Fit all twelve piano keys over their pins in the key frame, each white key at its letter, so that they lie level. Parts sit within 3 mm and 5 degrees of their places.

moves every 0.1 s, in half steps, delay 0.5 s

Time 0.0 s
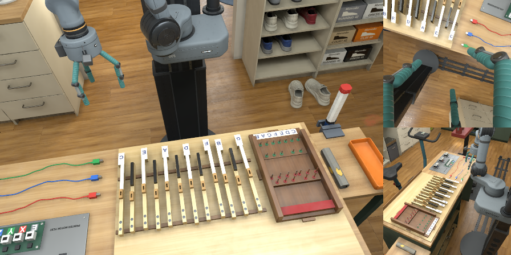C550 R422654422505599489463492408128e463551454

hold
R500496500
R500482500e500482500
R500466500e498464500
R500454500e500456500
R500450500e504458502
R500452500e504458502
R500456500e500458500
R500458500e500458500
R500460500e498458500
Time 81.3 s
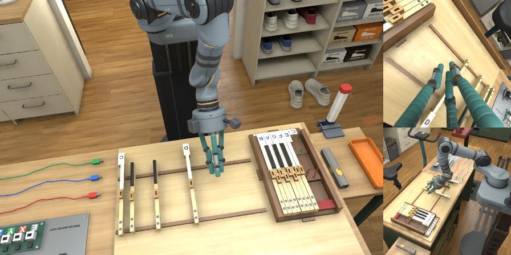C550 R510694369509582443511442419019e507575405

R409502493
R425504494500500502500
R441508495
R462512497
R476514498
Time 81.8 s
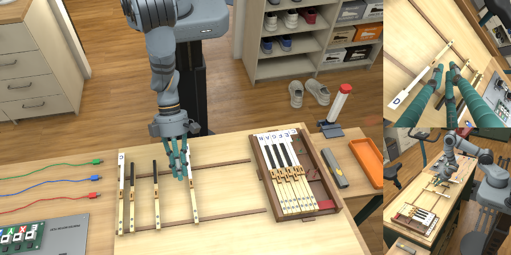C550 R481694366508582444511443418019e477575398

R490510499
hold
hold
hold
R505516490500500500505
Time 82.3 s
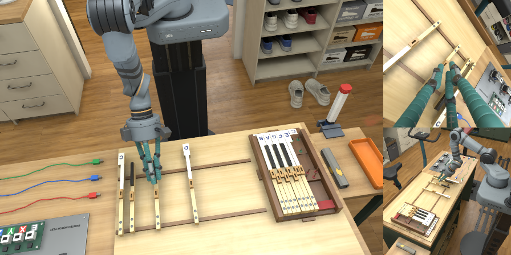C550 R463696365508583444512444418019e456576398

R510532479
R510536475
R504532480
R501526484
R501520488
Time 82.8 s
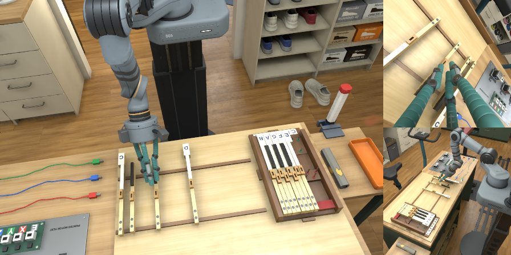C550 R461697364508583444512444418019e455579397

R502510494
hold
hold
R500500500
R500500500500500500488
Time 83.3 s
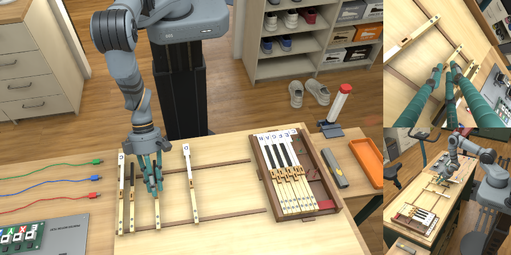C550 R463705359508583444512444418024e457586395

hold
hold
hold
hold
hold
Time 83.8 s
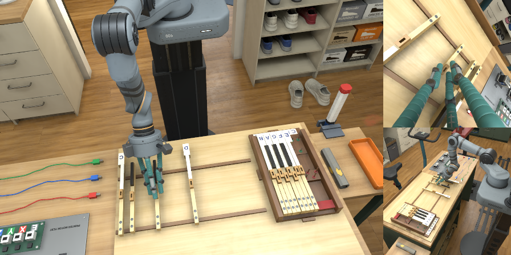C550 R463707358508583444512444418024e457587394

R500500500500500500506
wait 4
R500486500
R500468500
R500452502
R504440502
R524434502
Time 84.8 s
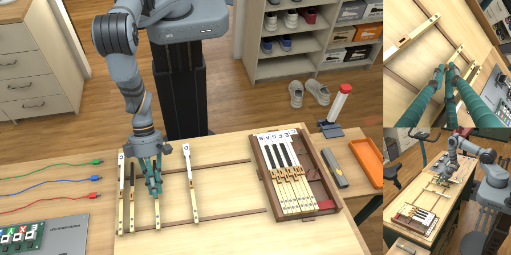C550 R463707358508583444512444418015e457587394

R550438502
R579460506498500500500
R597484508
R605496509
R605500509498500500500
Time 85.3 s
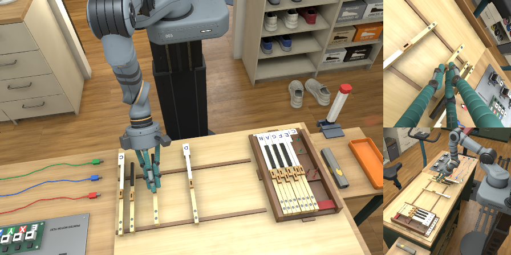C550 R464695359508583444512444418015e457577397

R605500509
R605500509
R605500509498500500500
R605500509
R603498510
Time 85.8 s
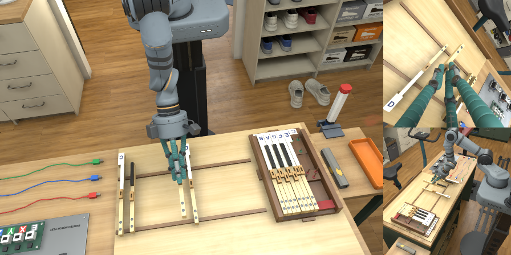C550 R487688361508582444512443419015e478568400

R603498512
R605500511498500498500
R603500510
R603500510498498500500
R603498510498498500500
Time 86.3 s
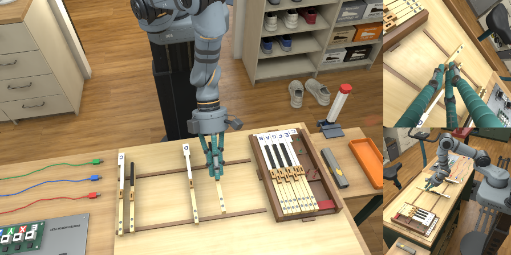C550 R515688364508581442512442419015e506569406

R603498510
R603498510498500498500
R605498509
R603498510498500500500
R593500508
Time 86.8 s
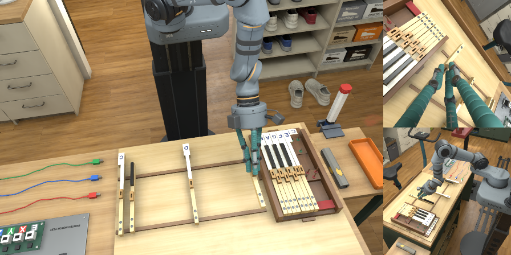C550 R544688367508581442512441420015e528570414

R583502507496500500500
R565506505
R550508504
R530512502
R516514501
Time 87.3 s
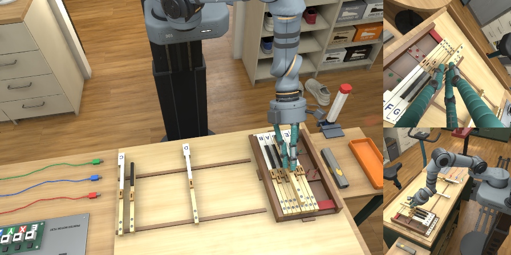C550 R572688370508580441511440421015e547573423

hold
hold
hold
hold
R500502500
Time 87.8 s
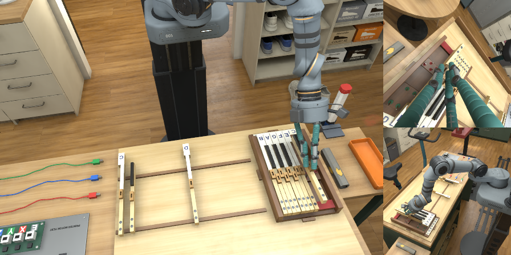C550 R585691371508579440511439421015e558578428

R500506500
R500508500
R500510500500500502500
R500510500
R500510502
R500512502
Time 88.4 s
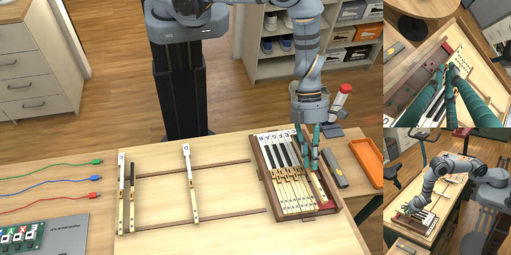C550 R586691371508579440511439422015e559579428

R500512500
R500512500
R500510500
R500510500
R500512500
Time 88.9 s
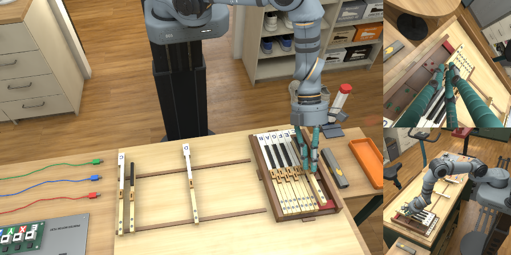C550 R586694371507580440512439421015e560581428

R500512500
R500510500
R500506500
hold
hold
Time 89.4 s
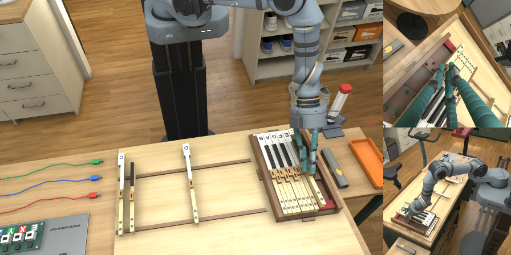C550 R586698371507579440512439421015e560585427

R500500500500500500510
R500500500500500500504
hold
hold
hold
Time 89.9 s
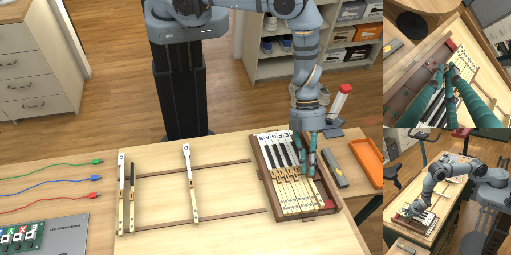C550 R586700371507579440512439421015e561587427

hold
R494484500
R482470501
R460470501502500500500
R436482501
R414492501502500500500
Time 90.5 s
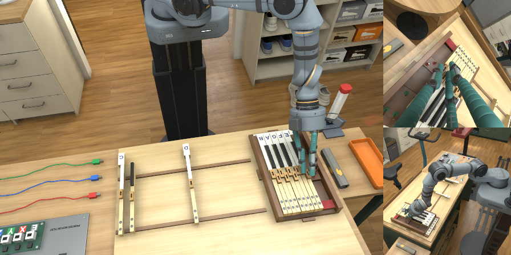C550 R586699371507579440512439421019e561587427

R400498502504500500500
R394500503
R394502503
R394502503502500500500
R394502503504500500500
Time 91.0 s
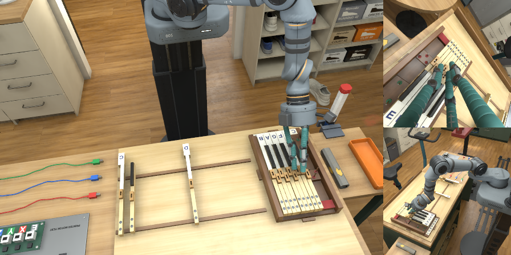C550 R576694372508580440512440421019e555580425

R394502503
R394502505504500502500
R396500505
R396500503
R394502503502502500500
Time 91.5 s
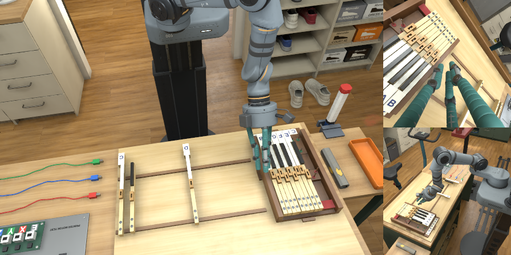C550 R547694372508581442512441420019e538575418

R394502503504500500500
R400502502
R410502501502500500500
R426504502
R442508501
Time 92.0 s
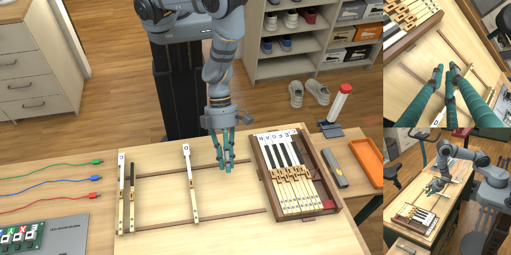C550 R518694373508582444512443419019e518574410

R460514501
R476516502
R490510501502500500500
hold
R500500498
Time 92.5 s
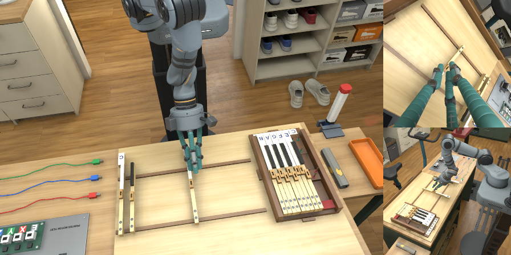C550 R494694373508583445512445418019e495575403

hold
R502502498500500502505
R507516489
R512530479500502500500
R510534477500502500500
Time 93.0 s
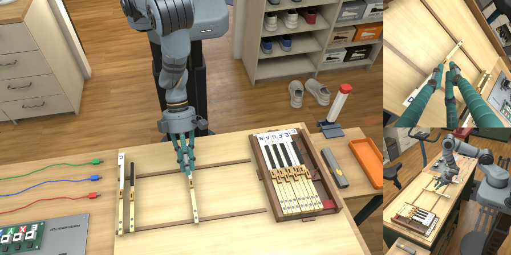C550 R490697373508584446512445417020e489578400

R504532480
R501526484
R501520488
R502510494
R500504500
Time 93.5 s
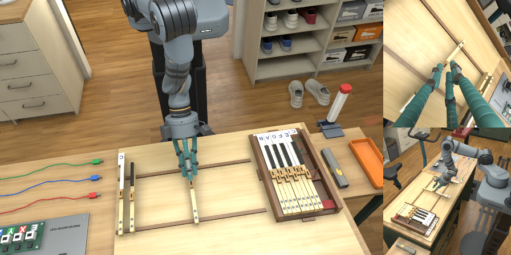C550 R491701370508584446512445417024e490581399

R500500500
hold
R500500500500500500488
hold
hold
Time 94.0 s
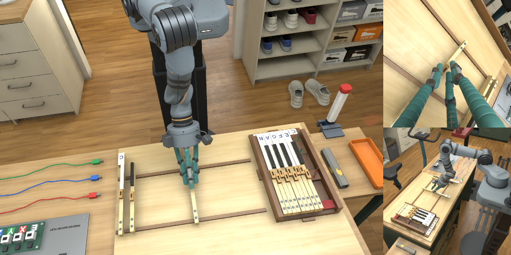C550 R492707367507584446512446417024e490587397

hold
hold
hold
hold
R500500500500500500506
hold
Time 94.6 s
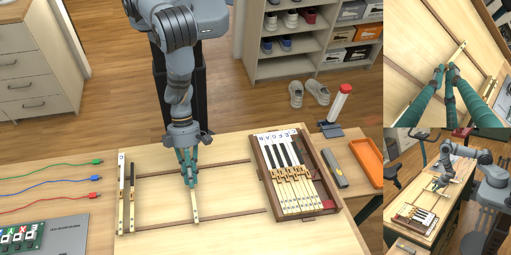C550 R492707367507584446512446417016e490587397

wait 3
R500486500
R500470500
R500454502
R504442502
R522436500
R544438502
R573458506498500500500
R595480508
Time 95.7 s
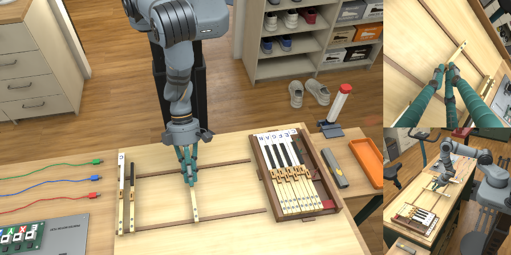C550 R492703367507584446512446417015e490584397

R603494508498500498500
R603498506
R601500508498500498500
R601500508
R601500510
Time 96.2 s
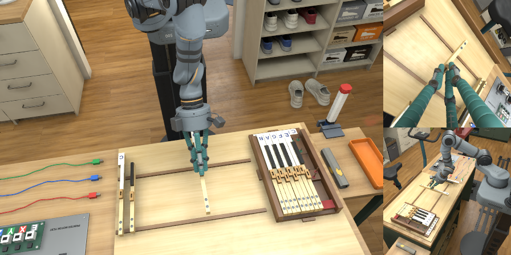C550 R503688368508584446512445417015e497568404

R601498508498500498500
R601498508
R599498508
R601500510
R601500508496500498500
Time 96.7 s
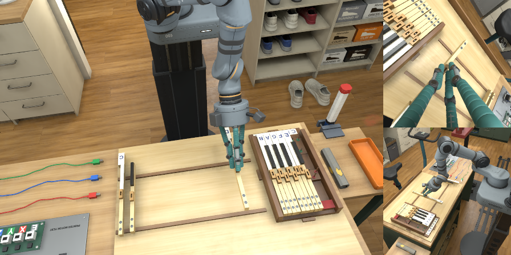C550 R531688371508583445511444418015e520568413

R601498508
R599498508
R591498509
R581500507498498498500
R565506505
